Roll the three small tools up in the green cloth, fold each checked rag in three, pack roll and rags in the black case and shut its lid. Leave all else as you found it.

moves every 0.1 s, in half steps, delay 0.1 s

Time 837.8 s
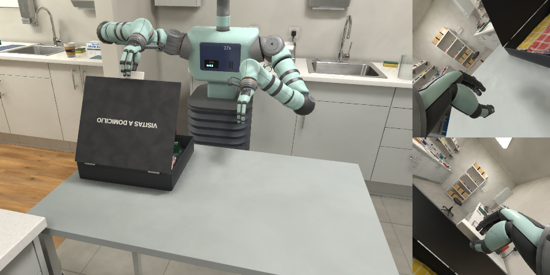C526 R436562503490588453482452414022t513522605i518556606m504556605e393541599 L530606517496598483521517596033t513483605i518438605m504438605e600605560

R511524543496500502500
R509526543496500502500
R510526541496500500500
R510530539494500502500
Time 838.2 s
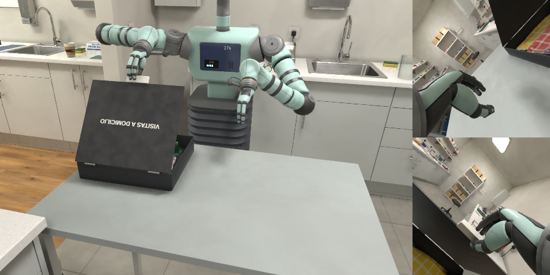C526 R438568512489586450482449416022t512522605i518556606m504556605e390543604 L530606517496598483521517596033t513483605i518438605m504438605e600605560

R508532539494500502500t500502499
R508532537494500502500
R508534535494500502500
R508534535492500502500
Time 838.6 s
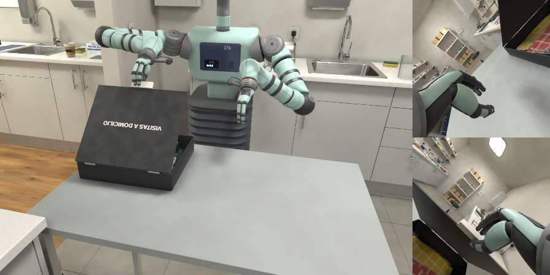C526 R440576520488583446483444419021t513523604i518556606m504556605e388547607 L530606517496598483521517596033t513483605i518438605m504438605e600605560

R508534533492500502500e496518508
R508538533494500502500t500501500
R508538531494500502500
R508540529492500502500
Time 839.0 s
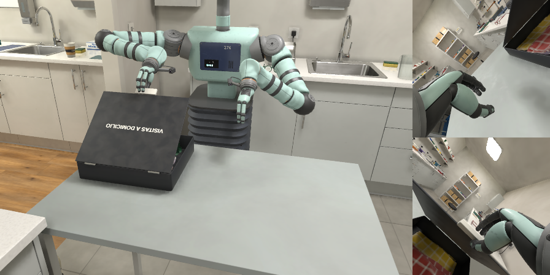C526 R441584527488580441483440422021t513522604i518556606m504556605e386553609 L530606517496598483521517596033t513483605i518438605m504438605e600605560

R506540526492500502500
R507542524494500502500
R507542522494500502500e500554508
R505534520494500502500e499562516
